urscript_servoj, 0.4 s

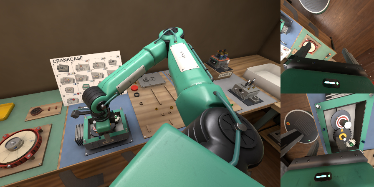R joints 102 48 -113 133 -94 74 26, 409 -182 100, 0 0 -100, 85 -53 0, 60. L joints 151 55 -124 108 126 -99 46, 465 316 428, 0 0 -100, 0 100 0, 110. Torso joints 631. Base. Head -49 42. Camera 110 -62 599, 49 -56 -67, -75 -66 0
servoj([1.7807, 0.8319, -1.9781, 2.3154, -1.6383, 1.2941, 0.4545]) # right
rq_move(115) # right
servoj([2.6405, 0.9566, -2.1598, 1.8929, 2.2014, -1.7228, 0.8062]) # left
rq_move(0) # left
set_torso([0.631])
set_base([0.000, 0.000, 0.0000])
set_head([-0.8493, 0.7391])

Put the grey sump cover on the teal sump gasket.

servoj([1.8722, 0.9966, -1.9559, 2.2904, -1.5359, 1.3670, 0.4693]) # right
servoj([2.6408, 0.9550, -2.1592, 1.8903, 2.2028, -1.7244, 0.8055]) # left
set_torso([0.630])
set_base([0.000, 0.000, 0.0004])
set_head([-0.8467, 0.7392])
